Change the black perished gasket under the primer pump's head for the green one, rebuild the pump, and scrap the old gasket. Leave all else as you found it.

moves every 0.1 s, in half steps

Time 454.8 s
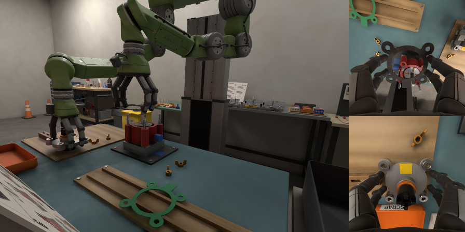C511 R408555398500600500583500445096t519444646i518556646m482556647r482444647e451478461 L471520380500600500408500538082t519550646i518452646m482452646r482549646e534467429

L484534400497478503500
L486554409497482503500
L488572422497484503500
L489582431497484503500
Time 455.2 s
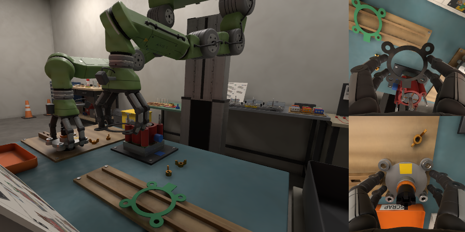C511 R408555398500600500583500445096t519444646i518556646m482556647r482444647e451478461 L468533361499600499403499526082t519550646i518452646m482452646r482549646e526467416

L490584440497486503500
L492578447497488503500
L494562460495490503500e476486463
Re497494495 L496546473495492503500e482486473
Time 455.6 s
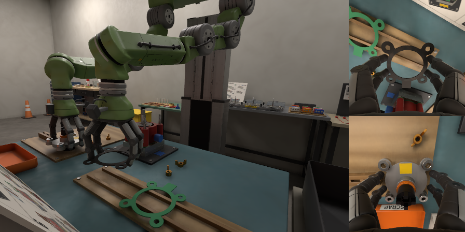C511 R408555398500600500583500445096t519444646i518556646m482556647r482444647e451478461 L466547350499600498402499517082t519550646i518452646m482452646r482549646e520467406

L499536485
L501532492
L501530496
L501530498
